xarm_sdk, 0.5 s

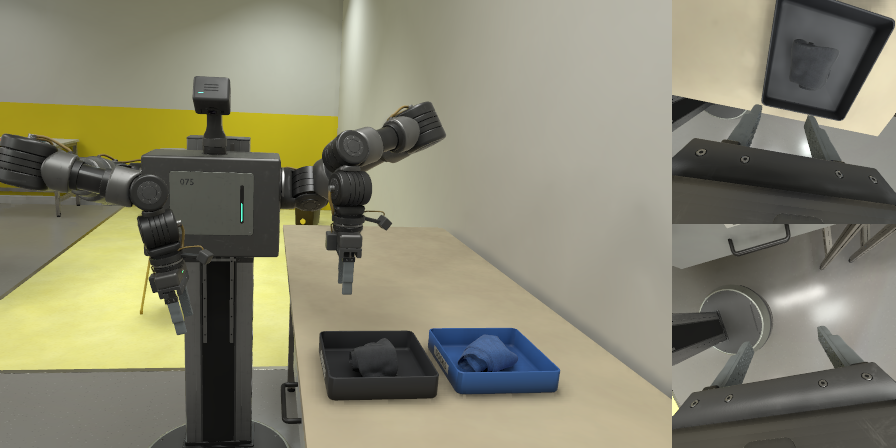R 422 -34 907, 0 24 -97, 100 0 0, 90. L 456 311 1002, 0 0 -100, 100 -1 0, 60. Base. Camera 1567 134 1385, -97 13 -22, 13 99 5
right.set_servo_cartesian([422.3, -33.5, 906.6, 179.8, -13.6, 89.9])
right.set_gripper_position(696)
left.set_servo_cartesian([456.3, 311.4, 1001.6, -179.9, 0.0, 89.5])
left.set_gripper_position(465)
base.move(0.0, 0.0, 0.0)

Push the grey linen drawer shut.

right.set_servo_cartesian([429.1, -59.0, 941.6, 180.3, -5.1, 89.8])
left.set_servo_cartesian([456.3, 311.3, 1001.7, -179.9, 0.0, 89.5])
